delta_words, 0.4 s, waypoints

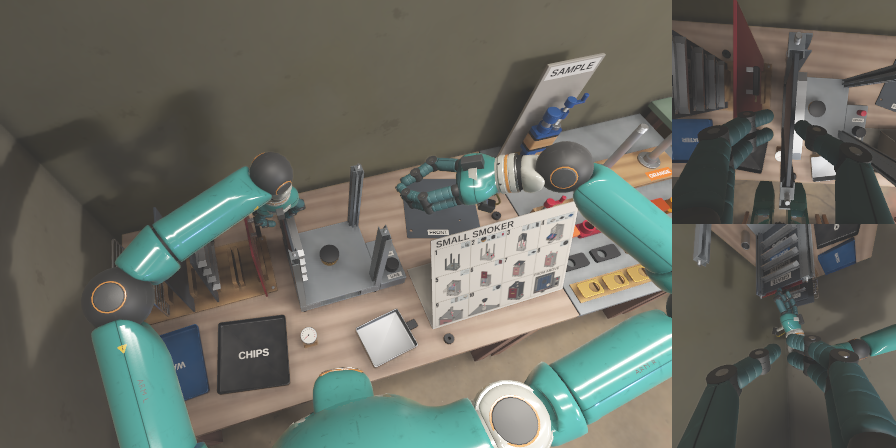R 129 557 404, -84 49 21, -24 1 -97, 6, tips 0 -12 145, 12 11 146, -12 11 147. L -122 762 469, -7 97 24, 96 0 29, 23, tips 0 20 145, 12 -19 146, -12 -19 146. Base. Camera 1109, 1 86 51, 100 -1 0

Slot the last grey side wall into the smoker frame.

R left 1 close 1t500500500i500500500m500500500 L left 137 up 44 near 41 tipaway 0 open 2t500501500i500499500m500499500
